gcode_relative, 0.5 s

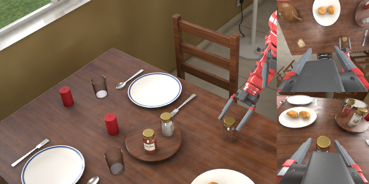R 630 -227 90, 81 -9 -57, -11 -99 0, 80. L 687 -16 408, 0 0 -100, 0 -100 0, 80. Camera 1638 429 1272, -50 -59 -64, -69 72 -12

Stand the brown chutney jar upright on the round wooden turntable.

T1 G91 G1 X0.0 Y0.4 Z-0.2 A0.0 B0.0 C0.0 S40.0
T2 G91 G1 X0.0 Y0.1 Z0.0
